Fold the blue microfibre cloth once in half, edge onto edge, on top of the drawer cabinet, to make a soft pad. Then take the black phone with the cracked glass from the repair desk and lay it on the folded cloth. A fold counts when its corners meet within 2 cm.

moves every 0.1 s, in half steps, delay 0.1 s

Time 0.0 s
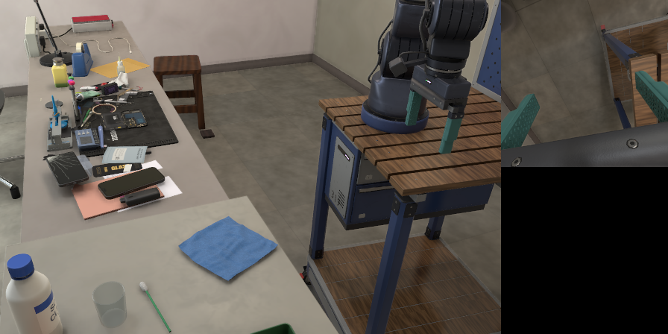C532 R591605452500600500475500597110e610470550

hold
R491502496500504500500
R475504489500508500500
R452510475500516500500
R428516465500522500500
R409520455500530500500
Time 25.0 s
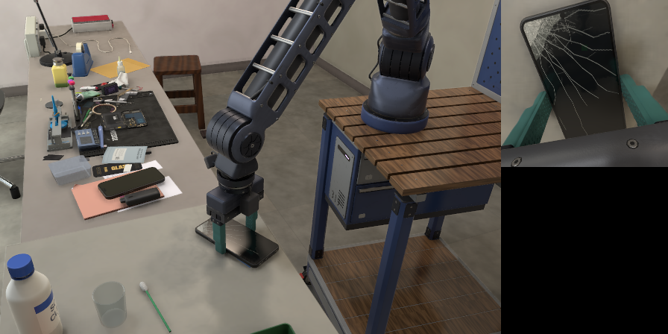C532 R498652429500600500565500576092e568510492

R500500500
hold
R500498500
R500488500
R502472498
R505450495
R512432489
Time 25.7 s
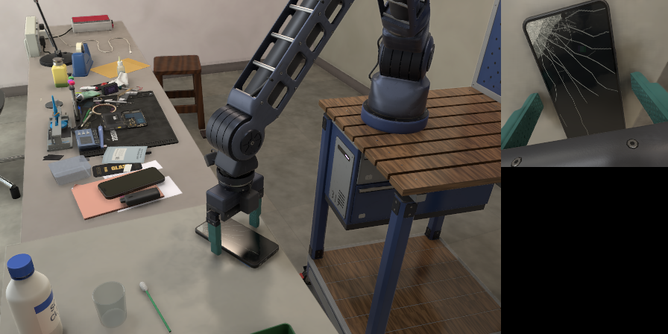C532 R498650429500600500565500576101e568509492

R523416481
R531408473
R538408466
R538416466
R533436471
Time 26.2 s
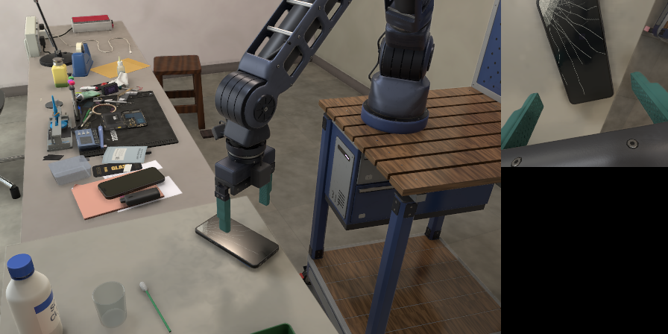C532 R504630423500600500565500576101e578500498

R524454479
R514476489
R507488495
hold
hold
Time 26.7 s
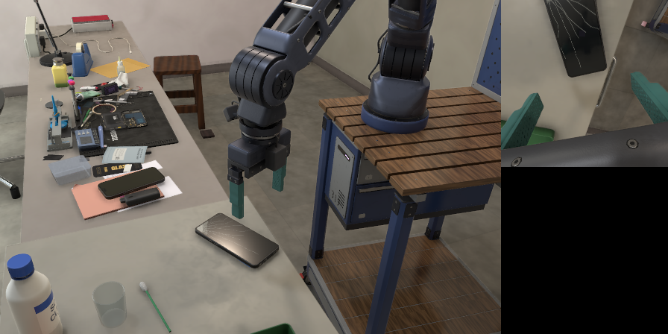C532 R509622420500600500565500576101e581498499

hold
hold
hold
hold
hold
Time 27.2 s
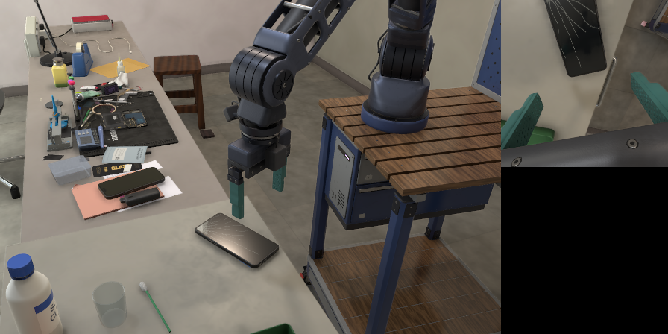C532 R509622420500600500565500576101e581499499

hold
hold
hold
hold
hold
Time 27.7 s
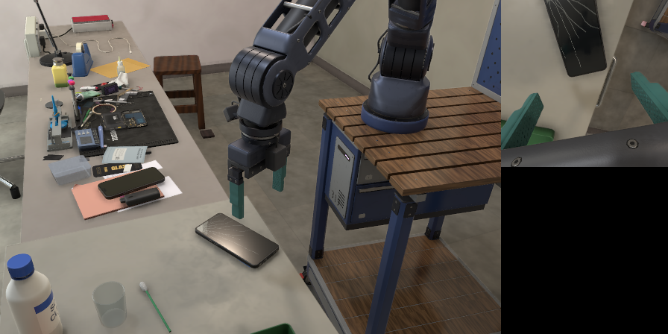C532 R509622420500600500565500576101e581499499

done
